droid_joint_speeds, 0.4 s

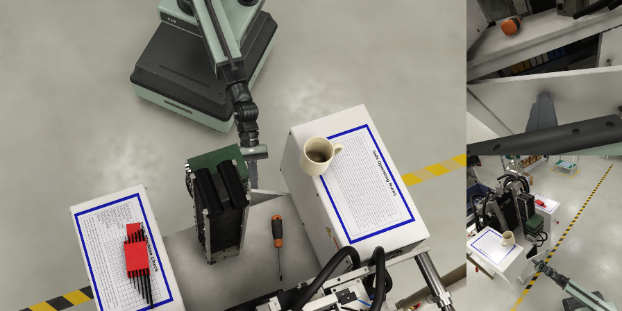R joints -43 49 -18 -30 -157, 656 510 609, 74 48 -47, 53 -85 -2, 0. Torso joints 229. Camera 1325 687 2514, -36 -14 -92, -42 91 2

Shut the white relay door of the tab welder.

[0.12, 0.071, 0.54, 0.06, 0.01, 1.00, 0.000]
